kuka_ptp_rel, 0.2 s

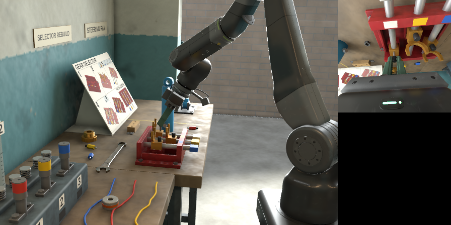R joints 41 31 90 29 37 -55, 471 -344 98, 49 -4 -87, 9 100 0, 11. Torso joints 398. Base. Camera 389 910 477, 4 -96 -27, -100 -5 3

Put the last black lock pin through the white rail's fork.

PTP_REL {A1 0.07, A2 0.76, A3 0.27, A4 0.72, A5 -0.87, A6 -0.94}
GRIP(0.0)
